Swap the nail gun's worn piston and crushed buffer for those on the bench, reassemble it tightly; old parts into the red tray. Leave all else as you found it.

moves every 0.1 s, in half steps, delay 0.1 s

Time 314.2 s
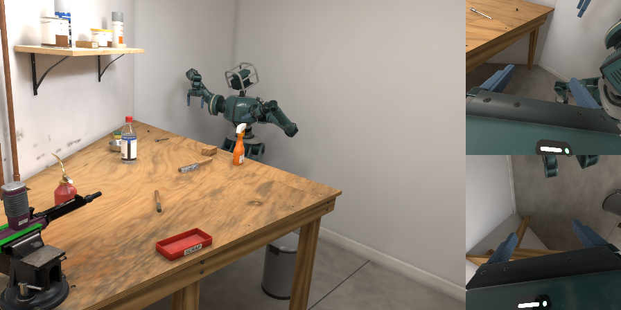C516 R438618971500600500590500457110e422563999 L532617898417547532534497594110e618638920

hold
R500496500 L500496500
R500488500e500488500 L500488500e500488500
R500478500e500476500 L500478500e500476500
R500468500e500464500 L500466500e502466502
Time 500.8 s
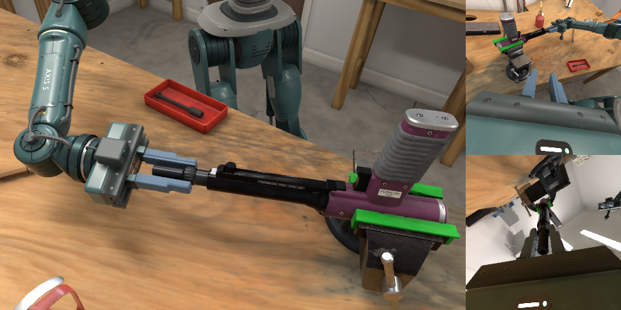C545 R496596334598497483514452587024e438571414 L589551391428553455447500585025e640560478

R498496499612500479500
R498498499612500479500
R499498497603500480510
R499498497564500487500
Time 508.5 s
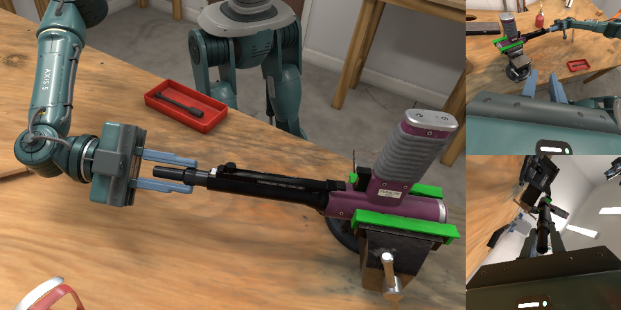C545 R496595334598497482509423563025e438570414 L589551391428553455447500585025e640560478

R499498502582498485500
R500496500552500491500
hold
R499496502504502499500
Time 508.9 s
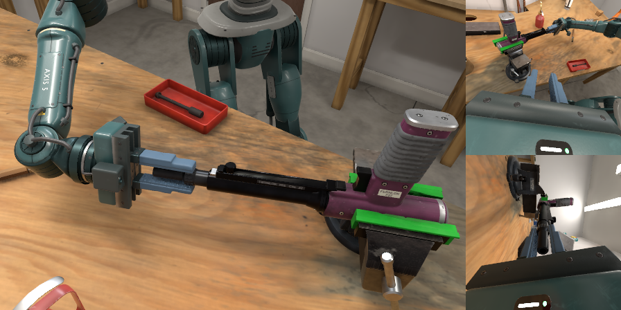C545 R496596334598497482502404529023e438569414 L589551391428553455447500585025e640560478

hold
hold
R499498502500500500500
hold
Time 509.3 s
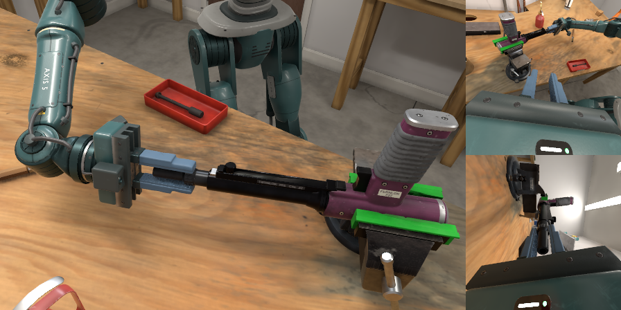C545 R496596334598497482502404529023e438569414 L589551391428553455447500585025e640560478

hold
hold
R500500500
hold
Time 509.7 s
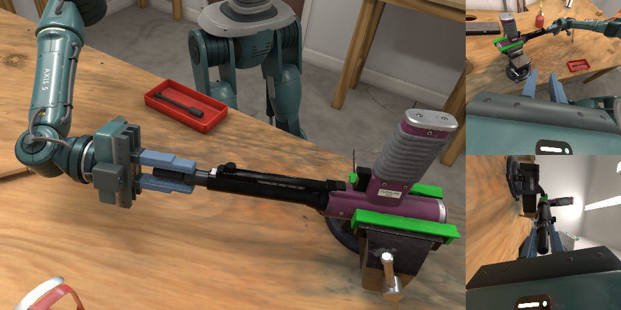C545 R496596334598497482502404529023e438569414 L589551391428553455447500585025e640560478

hold
hold
R499498502500500500514
hold
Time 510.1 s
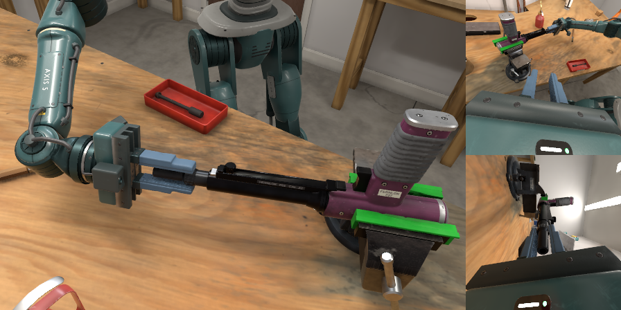C545 R496596334598497482502404529028e438569414 L589551391428553455447500585025e639560478

R500500500
hold
hold
R486498503
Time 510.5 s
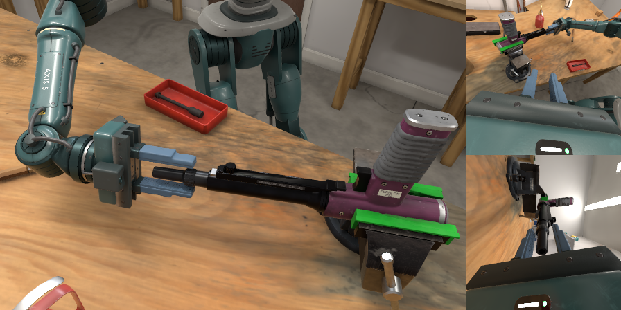C545 R496596334598497482502404529037e438569414 L589551391428553455447500585025e639560478

R466498507502500501500
R441498511
R425500513
R418492515501498504500
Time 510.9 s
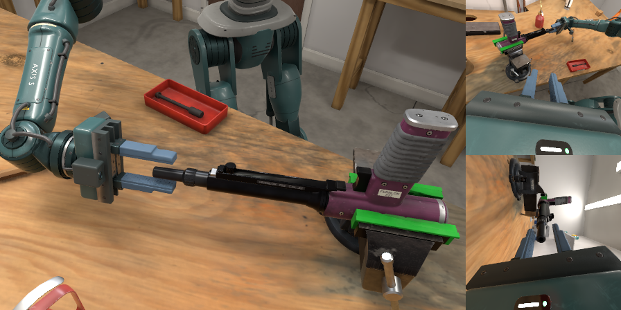C545 R482595336598498482503404528037e435568416 L589551391428553455447500585025e640560478

R420478516502496513500
R431456513504496523500
R447440511507498532500
R461442507507500534500
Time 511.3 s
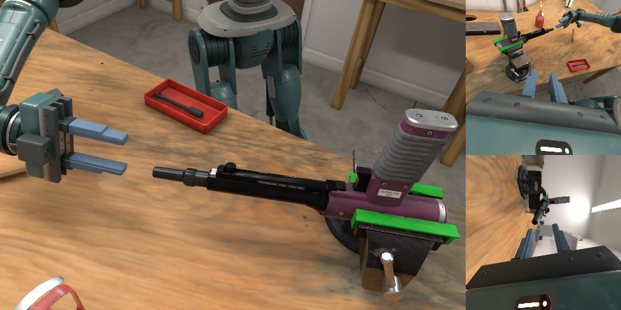C545 R470587339598513484517405525037e428558419 L589551391428553455447500585025e639560478

R471456504503502527500
R483474500503502516500
hold
R500498500
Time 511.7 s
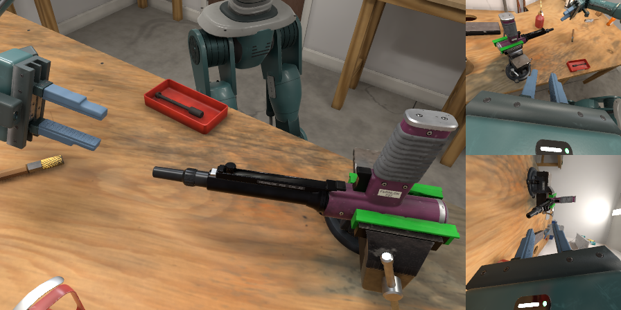C545 R466581339595527483530407523037e424552422 L589551391428553455447500585025e639560478

hold
hold
hold
hold
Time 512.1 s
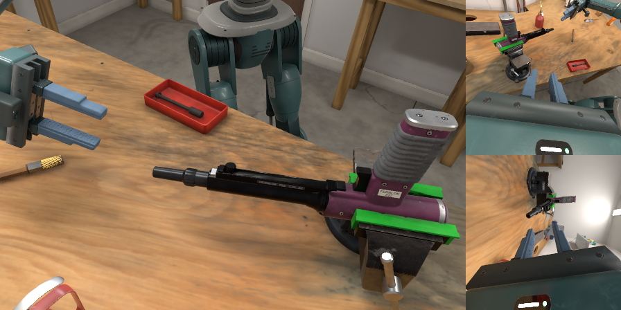C545 R466581339595527483530407523037e424552422 L589551391428553455447500585025e639560478

hold
hold
hold
hold
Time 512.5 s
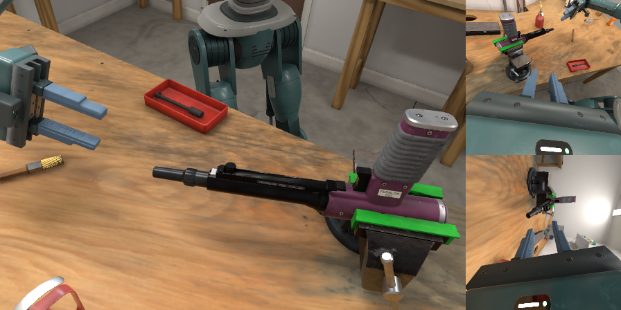C545 R466581339595527483530407523037e424552422 L589551391428553455447500585025e640560478

done
